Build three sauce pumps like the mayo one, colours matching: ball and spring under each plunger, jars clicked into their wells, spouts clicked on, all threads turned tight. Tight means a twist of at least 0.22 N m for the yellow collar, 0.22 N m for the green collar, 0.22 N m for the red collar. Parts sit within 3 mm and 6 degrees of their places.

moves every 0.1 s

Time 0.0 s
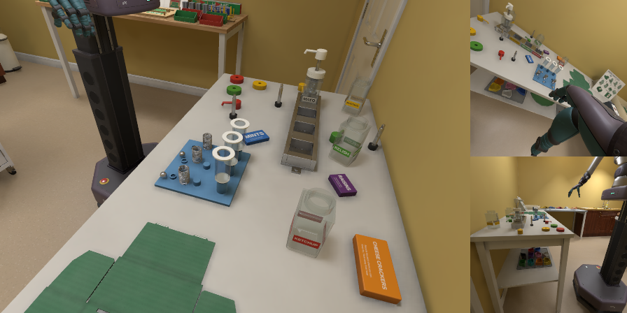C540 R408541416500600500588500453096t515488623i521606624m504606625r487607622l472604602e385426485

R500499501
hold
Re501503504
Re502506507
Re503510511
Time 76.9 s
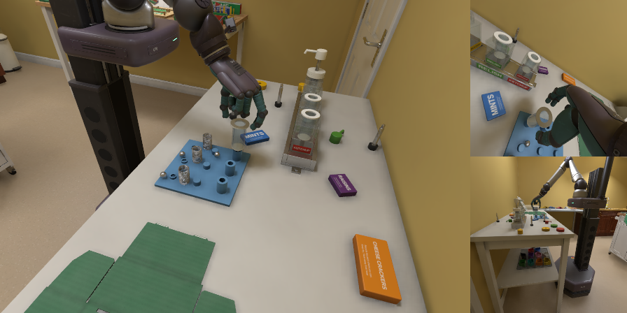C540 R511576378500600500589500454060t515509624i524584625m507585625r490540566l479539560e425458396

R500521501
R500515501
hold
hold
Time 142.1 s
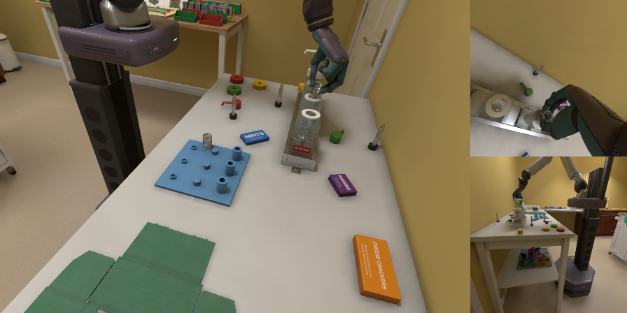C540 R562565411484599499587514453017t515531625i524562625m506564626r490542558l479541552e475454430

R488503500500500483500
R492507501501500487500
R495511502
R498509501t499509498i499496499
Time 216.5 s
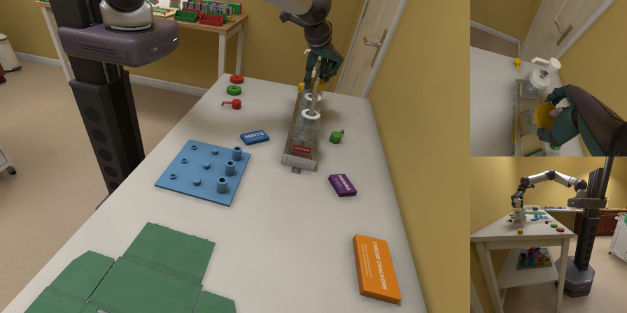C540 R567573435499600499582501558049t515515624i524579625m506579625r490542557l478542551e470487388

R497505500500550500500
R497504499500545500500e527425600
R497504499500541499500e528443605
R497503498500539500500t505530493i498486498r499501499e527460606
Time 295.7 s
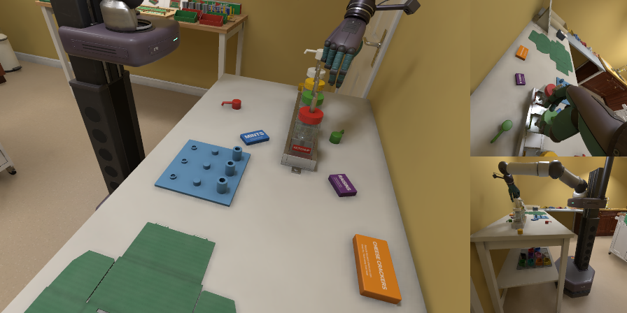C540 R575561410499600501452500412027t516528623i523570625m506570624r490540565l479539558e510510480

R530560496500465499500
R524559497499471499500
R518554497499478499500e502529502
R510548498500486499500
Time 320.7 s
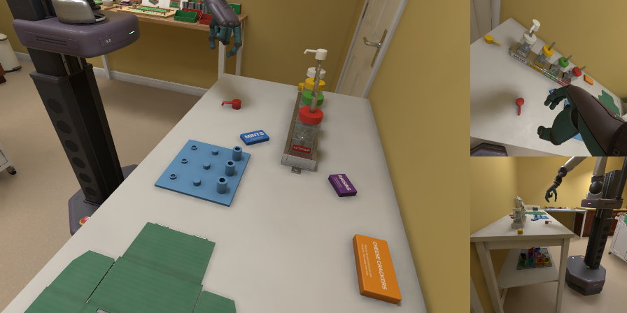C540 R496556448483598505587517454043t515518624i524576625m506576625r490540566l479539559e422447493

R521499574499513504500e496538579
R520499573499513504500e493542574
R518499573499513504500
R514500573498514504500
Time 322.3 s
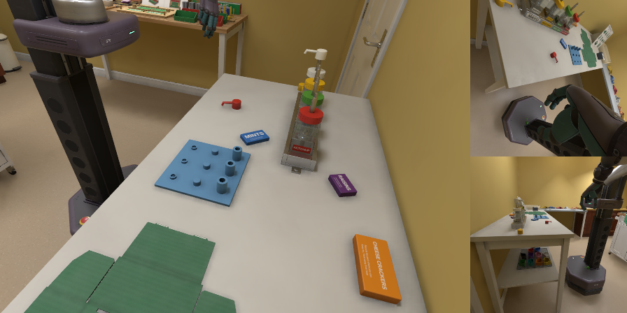C540 R472566534465593509528520406043t515518624i524576625m506576625r490540566l479539559e395489546

R446523544494520508500
R444530536493522508500e491508504
R444536528492523509500e500500500
R444543517492524509500e510492496
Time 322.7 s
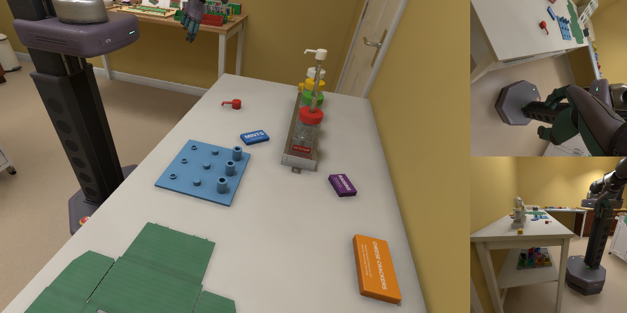C540 R454576545460591510503513401043t515518624i524576625m506576625r490540566l479539559e391492548

R446548508492524509500e519491495
R448552497491523508500e524495495
R451553490491522508500e522507500
R456553485491521507500
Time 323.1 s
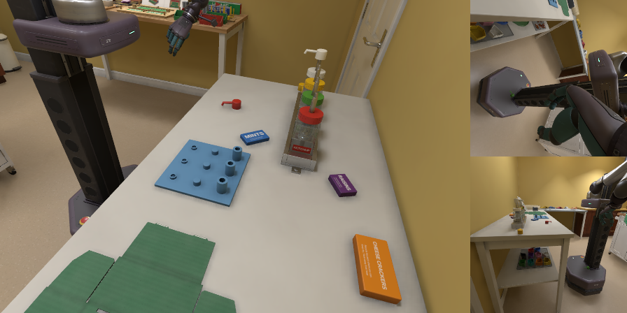C540 R439591544455589512480503402043t515518624i524576625m506576625r490540566l479539559e397490547

R460549483491519507500
R468540486493515505500
R477529489495511504500
R487517493
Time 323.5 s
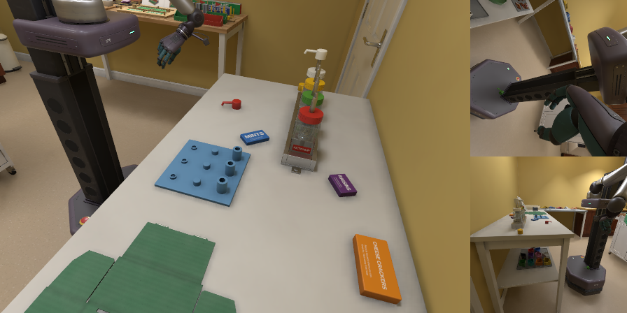C540 R427606539452587513461492408043t515518624i524576625m506576625r490540566l479539559e400497549

hold
hold
R499500499500501500500
hold
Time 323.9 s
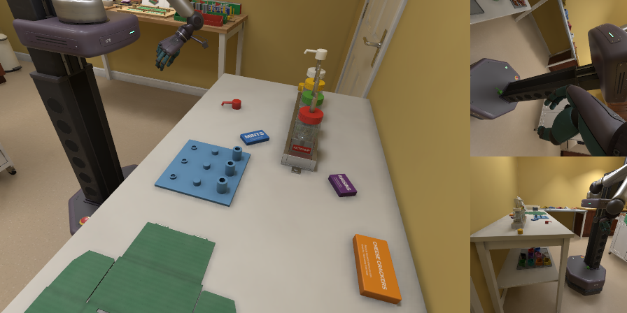C540 R427607539452587513460491409043t515518624i524576625m506576625r490540566l479539559e400499549

hold
R499500499
R499502499e499505501
R499506499e499509501
R500511499e499514500
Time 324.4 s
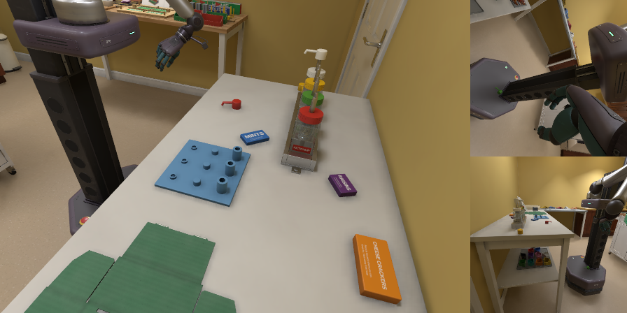C540 R426608539452587513459491409043t515518624i524576625m506576625r490540566l479539559e400500549

R500516499e500518500
R500521499e501523500
R500525499e501526500
R500529499e501530501
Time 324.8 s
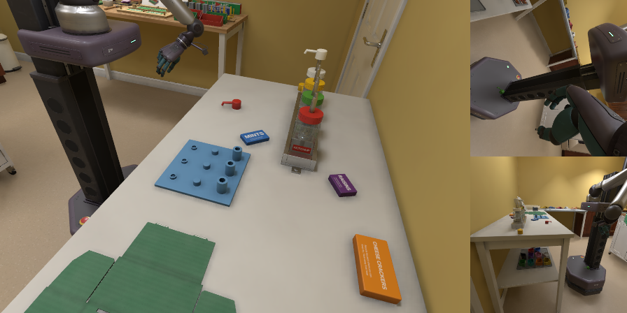C540 R427615539452587513460491409043t515518624i524576625m506576625r490540566l479539559e400506549

R500533499e502532501
R499532499e502532501
R499530499e501530500
R499528500e501530500
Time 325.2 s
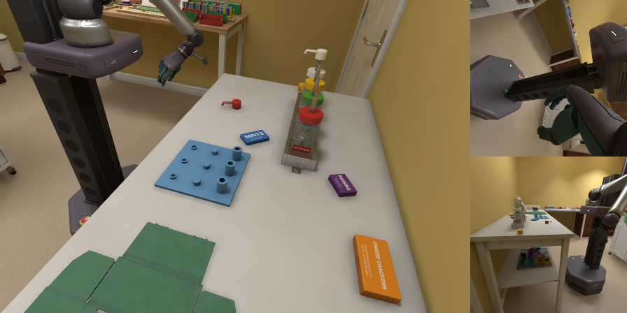C540 R427626539452587513459491409043t515518624i524576625m506576625r490540566l479539559e400516550

R499528500e500530500
R500529499e501531500
R500530499e501531500
R500530499e501531500
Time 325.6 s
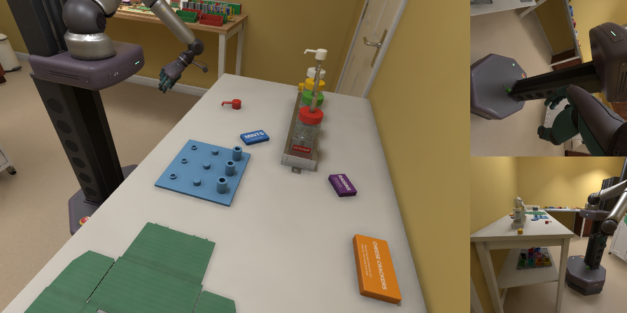C540 R427635539452587513459491409043t515518624i524576625m506576625r490540566l479539559e400526550

R499530499e500531500
R499530499e500532501
R499527499e500529500
R500527500e500529500
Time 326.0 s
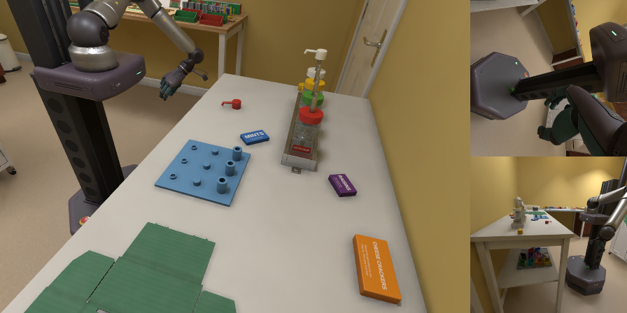C540 R426645539452587513460491409043t515518624i524576625m506576625r490540566l479539559e400536550

R500528500e501530500
R500528499e500530500
R500529499e500531500
R500530499e500531500
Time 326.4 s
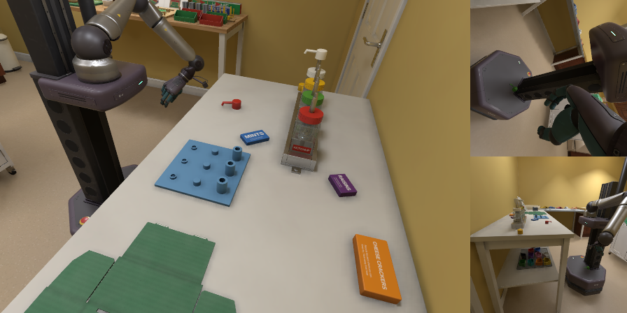C540 R427654539452587513460491409043t515518624i524576625m506576625r490540566l479539559e400545550

R499530500e501532500
R499530500e501532500
R499530499e501532500
R500530499e500532500
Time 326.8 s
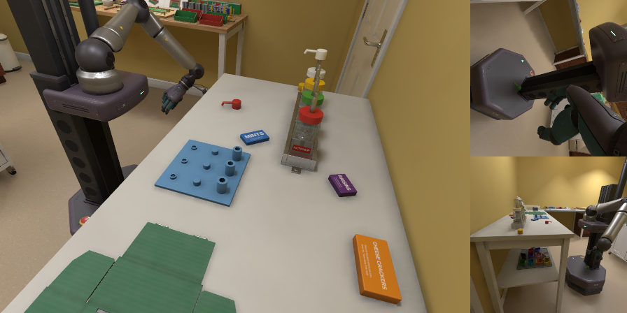C540 R426663539452587513459491409043t515518624i524576625m506576625r490540566l479539559e400555550

R500530499e500531500
R500530499e501532500
R500531500e501532500
R500531499e501532500
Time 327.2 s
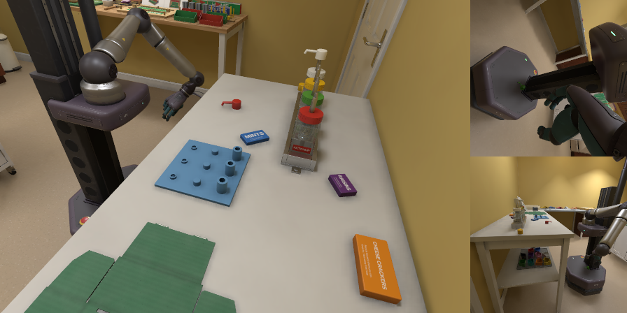C540 R427674539452587513460491409043t515518624i524576625m506576625r490540566l479539559e400565550

R500530500e500532500
R499530499e500532500
R499529500e500531500
R499530499e500531500
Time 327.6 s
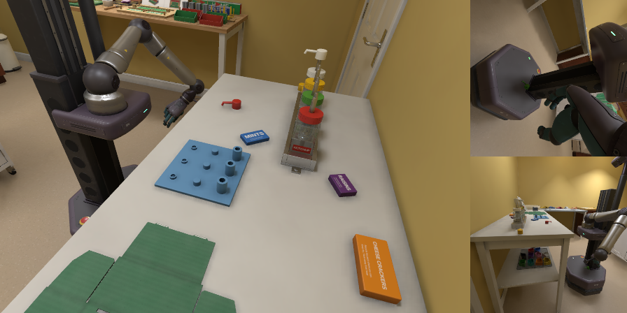C540 R426684539452587513459491409043t515518624i524576625m506576625r490540566l479539559e400575550

R500529499e500531500
R500528499e500530500
R500525500e499528500
R500521500e499524500
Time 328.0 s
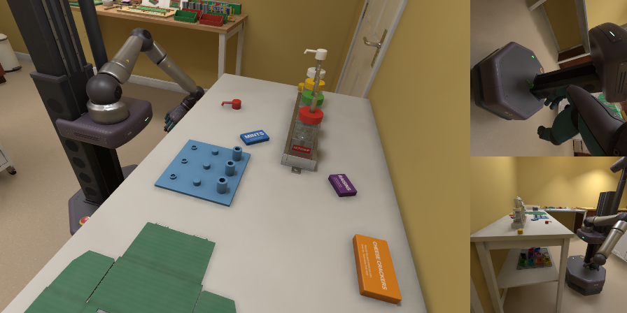C540 R427692539452587513460491409043t515518624i524576625m506576625r490540566l479539559e400584550

R500516500e499519500
R500511499
hold
hold
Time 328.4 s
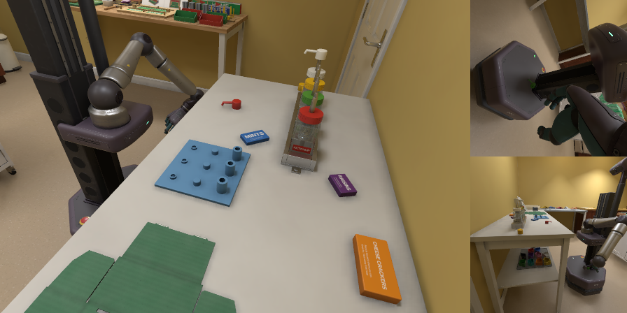C540 R427696539452587513460491409043t515518624i524576625m506576625r490540566l479539559e400589550

hold
hold
hold
R494505493
R488511485500500501500
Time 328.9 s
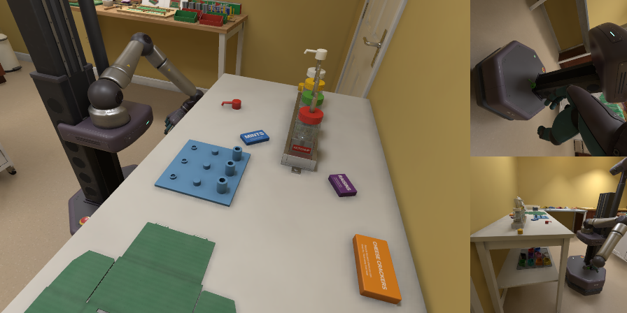C540 R426697538452587513460491409043t515518624i524576625m506576625r490540566l479539559e400589550

R479519473
R471526463500501501500e495512503
R465531454499502501500e501511502
R462534450499502501500e510511500
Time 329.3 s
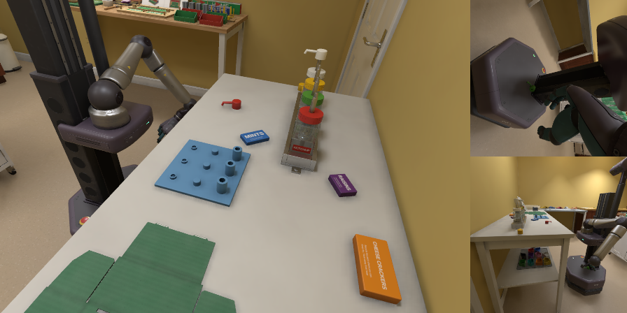C540 R417706526451586513458490410043t515518624i524576625m506576625r490540566l479539559e399592550

R460535448499502502500e513515501
R459536448e509524503
R458536448499501502500
R459536449
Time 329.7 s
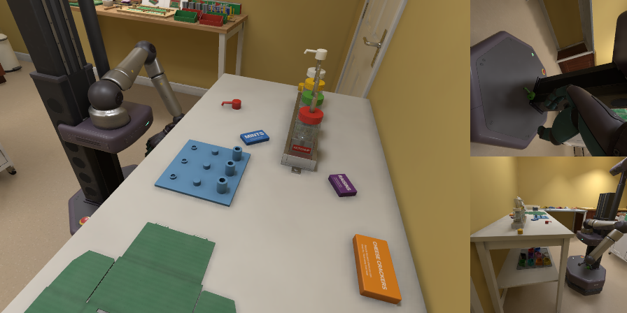C540 R405718509449585514457489410043t515518624i524576625m506576625r490540566l479539559e402598551

R463534454500501501500
R467531461e507533502
R470528467
R472526471
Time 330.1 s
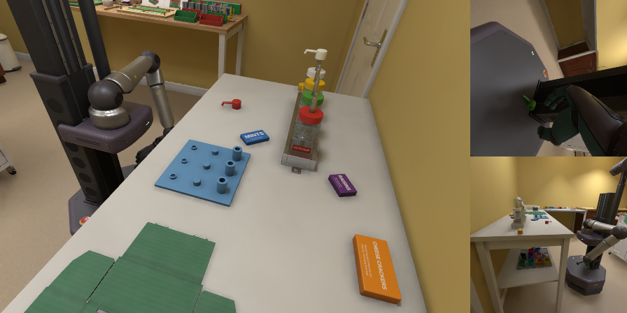C540 R394728496449585514457489411043t515518624i524576625m506576625r490540566l479539559e405609552

R473526473
R473526475
R476523478e502529498
R480519482e500525498
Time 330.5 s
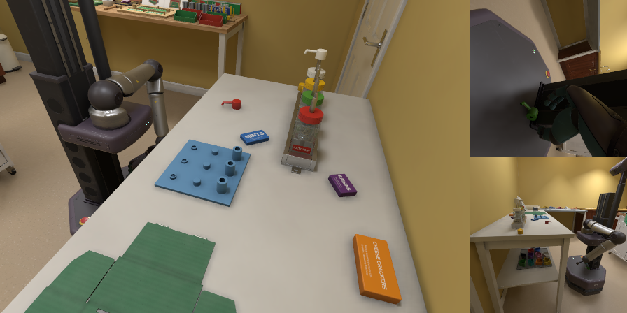C540 R386736487449585514457489411043t515518624i524576625m506576625r490540566l479539559e407618551

R488512488
R493506494
hold
hold
hold
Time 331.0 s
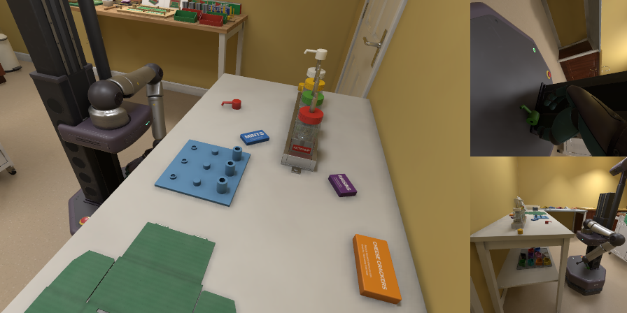C540 R384738485449585514457489411043t515518624i524576625m506576625r490540566l479539559e407622551

hold
hold
R500501499
R501501498
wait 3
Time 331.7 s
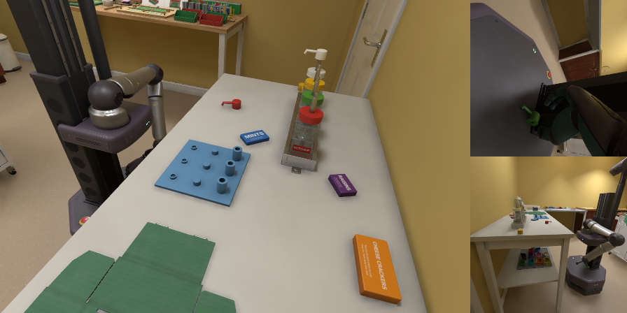C540 R384739485449585514457489411043t515518624i524576625m506576625r490540566l479539559e407623551

hold
R497504500501502500500
R493508499502503499500
R489514499504506498500
R486518498506507497500
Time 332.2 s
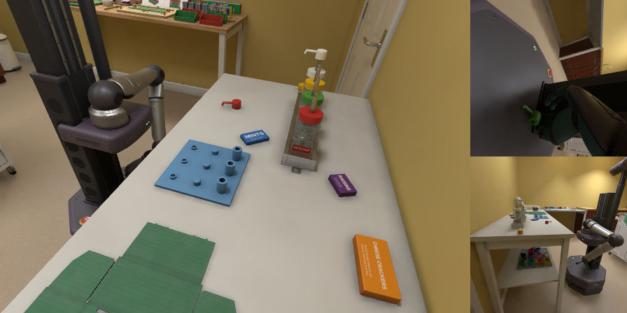C540 R383741485450585517454491412043t515518624i524576625m506576625r490540566l479539559e410625550

R485521498506508496500e520519490
R485521498506507497500e518520490
R488519499505505497500
R490516500
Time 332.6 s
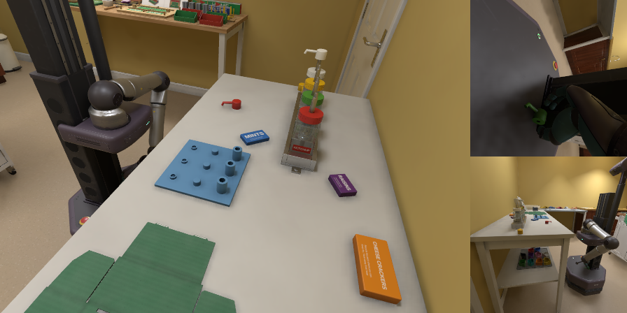C540 R378748485454585527447498415043t515518624i524576625m506576625r490540566l479539559e416631547

R493514501
R494512501501501500500
R497509501
R498505500
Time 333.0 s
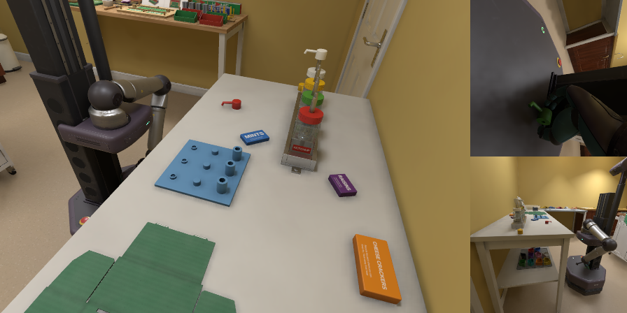C540 R376752485455585529446500416043t515518624i524576625m506576625r490540566l479539559e417635546

hold
hold
hold
Rt500506500i500495500m500496500
hold
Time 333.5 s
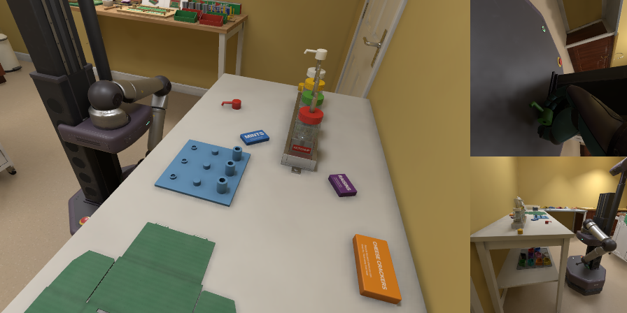C540 R376752485455585529445500416038t515520624i524574625m506574625r490540566l479539559e417635546

Rm500496500
Rt500504500i500496500m500496500
Rt500504500i500496500m500496500
Rt500504500i500496500m500496500
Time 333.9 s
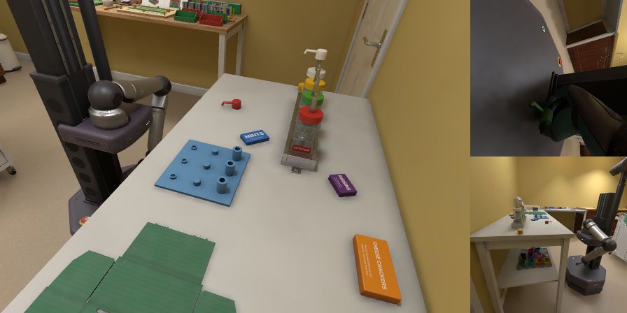C540 R376752485455585529445500416029t515525624i524569625m506570625r490540566l479539559e417635546

Rt500504500i500496500m500496500
Rt500504500i500496500m500496500
Rt500502500i500496500m500496500
Rt500503499i499500500m500499500
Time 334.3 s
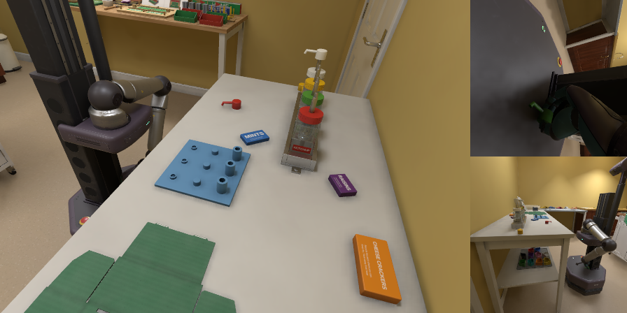C540 R376752485455585529445500416023t515527625i524565625m506566625r490540566l479539559e417635546

Rt500507498i499498499m500498499r500500499l500500499
Rt501512497i499496499m500497499r500500497l501500497
Rm500495498
Rt501511497i499494499m500494498r500500497
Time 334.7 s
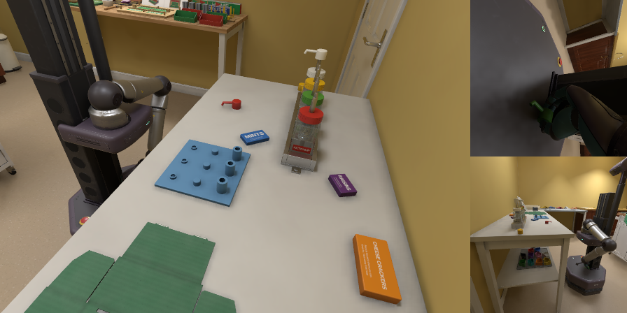C540 R376752485455585529445500416022t515530624i524566626m507566625r490540563l479539557e417635546

Ri499493498r500500497l501500498
Rl500500498
Rr500500497l500500498
Rr500501497l500500498
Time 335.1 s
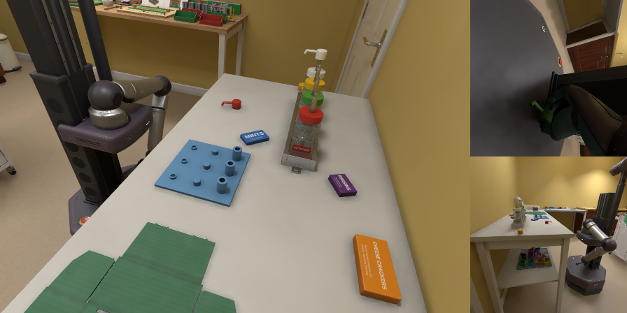C540 R376752485455585529445500416021t515529624i524565625m507566625r490540560l479539555e417635546

R500498499
R504491498t500510498i499495499m499495498r500501498l500501498
R508483497t500509498r500501498e501486503
R513474497m499496498
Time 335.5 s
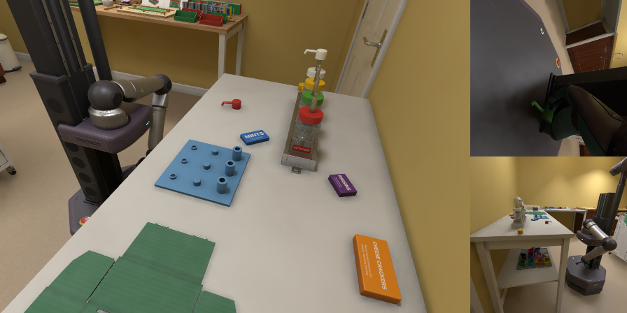C540 R377749485455585529445500416021t515529624i523566625m506566625r490541557l479540552e418633546

R518467499499499500500i500495499m500496499r500501499l500501499
R524464506498498501500t500509498r499501499
R530463515497497501500l500501499e487457511
R537463526495495502500t500508498r499501499e476454513
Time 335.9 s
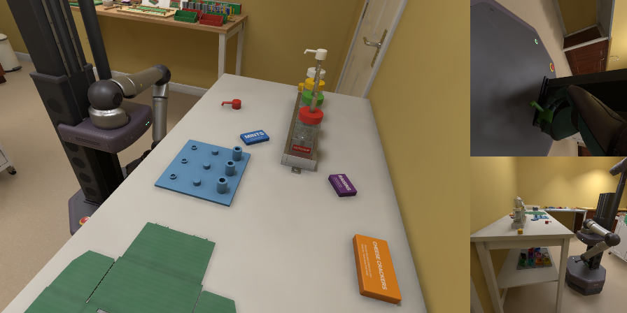C540 R384739486454585527447498415022t515529624i524566626m506566625r490542556l478541551e417622548

R542463535494494503500i499496499
R545462542494493503500e471457509
R546462546494493502500e473461506
R545461548496494501500e477464503
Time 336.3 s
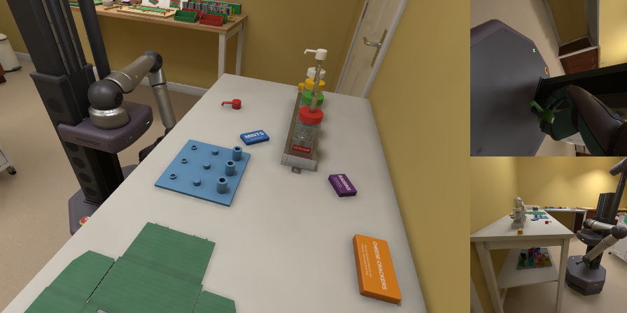C540 R399726501450585517454490412022t515529624i523566626m506566625r489543556l478541551e408608551

R543461549497495501500
R541461550499497500500
R539461551500498499500
R539461551501498498500e494471495
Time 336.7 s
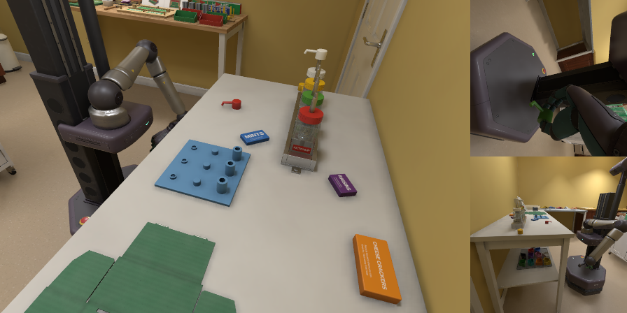C540 R412713517450585514457489410022t515529624i523566626m506566625r489543556l478541551e404596550

R538461551501498498500e496476495
R536462549e498479495
R534464546500498499500e500485496
R528471537
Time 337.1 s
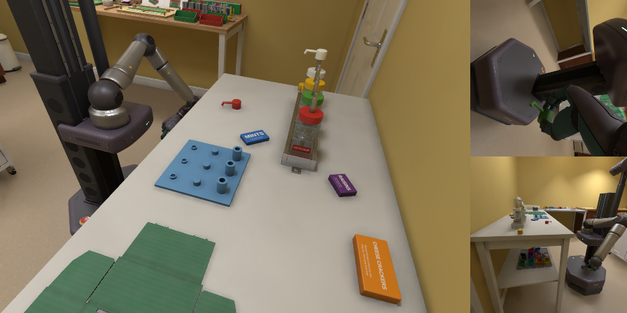C540 R423701533451586513459490409022t515529624i523566626m506566625r489543556l478541551e403589549

R520479527501499499500
R511487515
R505494507
hold
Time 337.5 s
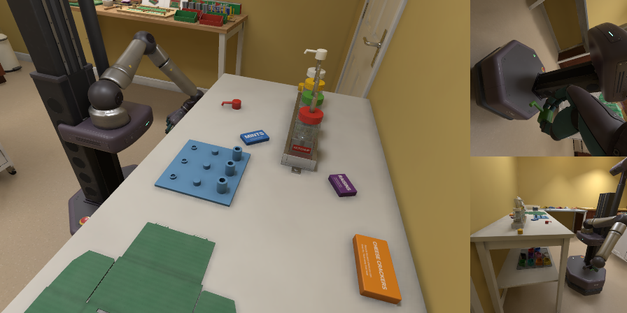C540 R426697539451586513459491409022t515529624i523566626m506566625r489543556l478541551e404587548

hold
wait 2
R500498500
R500494500e500496500
R500490500e500491500
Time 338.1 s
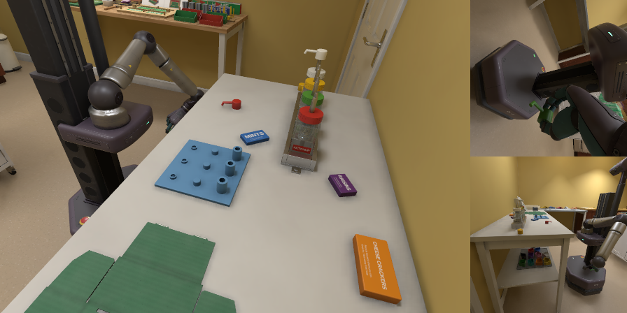C540 R427697539451586513459491409022t515529624i523566626m506566625r489543556l478541551e404586548

R500485499e500486501
R499481499e500482501
R500476499e500478501
R500472500e500474500
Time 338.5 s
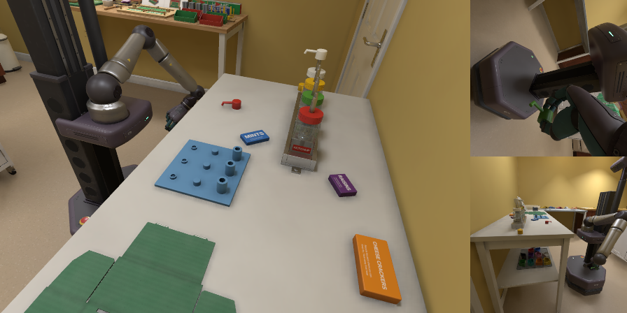C540 R427690539451586513459491409022t515529624i523566626m506566625r489543556l478541551e404581548

R500468499e499470499
R499467500e499469499
R499467499e499469499
R499469500e500470499
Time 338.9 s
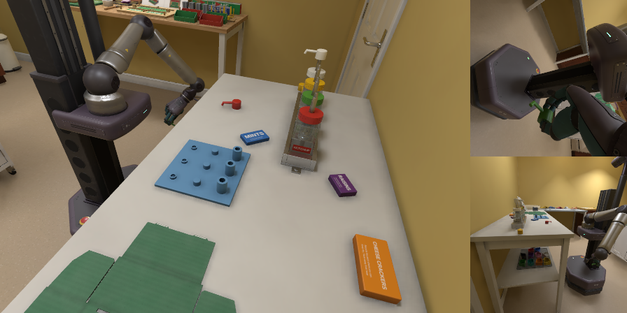C540 R427679539452586513459491409022t515529624i523566626m506566625r489543556l478541551e403571548

R500472499e500473500
R500473499e501474500
R500473499e500474500
R500475499e500476501
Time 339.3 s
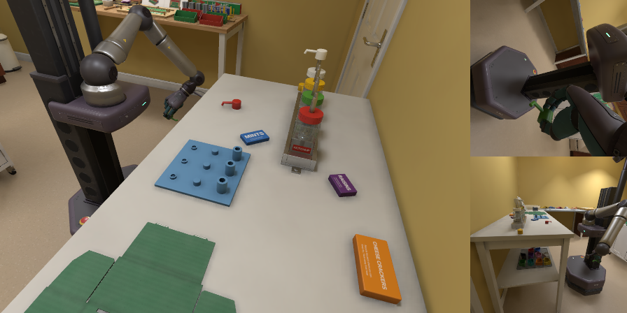C540 R427671539452586513459491409022t515529624i523566626m506566625r489543556l478541551e403562548

R500473500e500475501
R500472500e500473501
R499470500e500471500
R499471499e500472500
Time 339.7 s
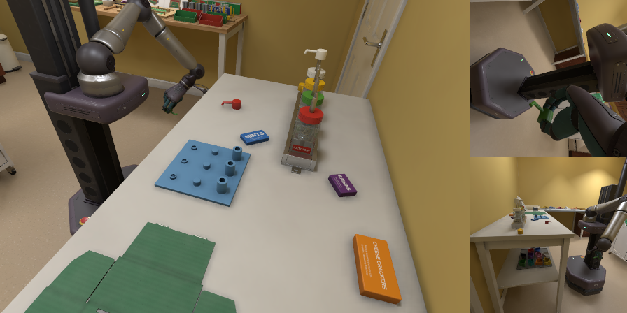C540 R427662539451586513459491409022t515529624i523566626m506566625r489543556l478541551e403553548

R499472499e500473500
R500473499e500474500
R500473499e500474500
R500473499e501474500
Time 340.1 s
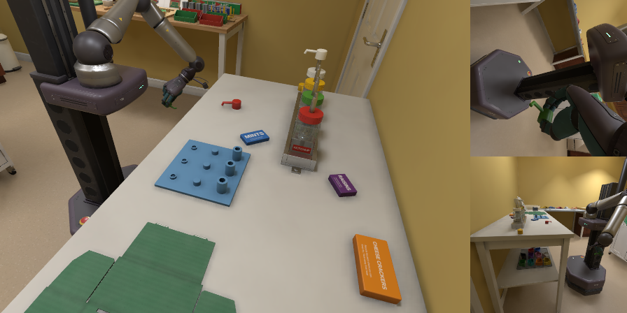C540 R427653539452586513459491409022t515529624i523566626m506566625r489543556l478541551e403544548

R500473499e501474500
R500473500e500474500
R500473500e500475500
R499473500e500475500
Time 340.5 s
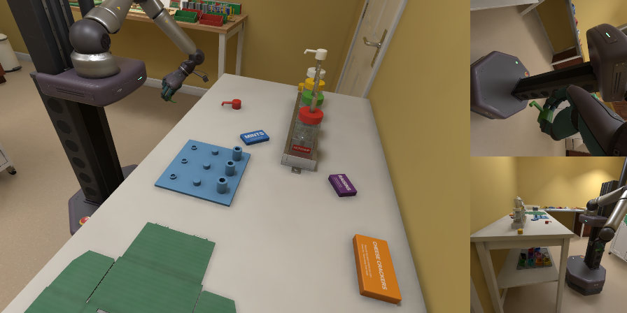C540 R427644539451586513459491409022t515529624i523566626m506566625r489543556l478541551e403536548

R499474499e500475500
R499474499e500475500
R500475499e500476501
R500473499e500475501
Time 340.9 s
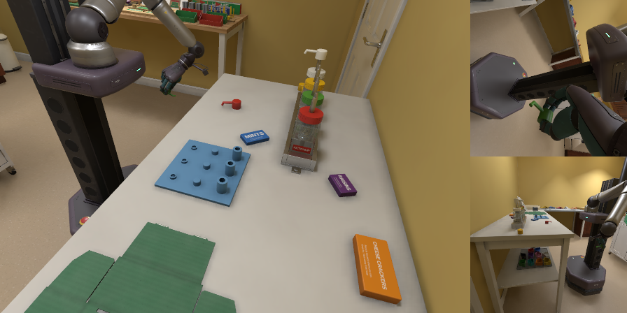C540 R427637539451586513459491409022t515529624i523566626m506566625r489543556l478541551e403527548

R500472499e500474501
R499472499e501473500
R499472499e501473500
R499472499e501473500
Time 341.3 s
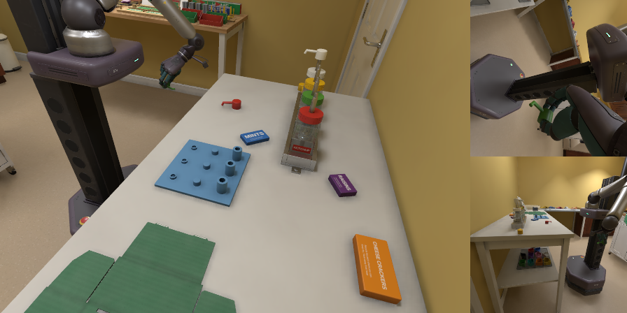C540 R427628539451586513459491409022t515529624i523566626m506566625r489543556l478541551e403518548

R500472500e500473500
R500473500e500475500
R500475500e500477500
R500476499e500478500
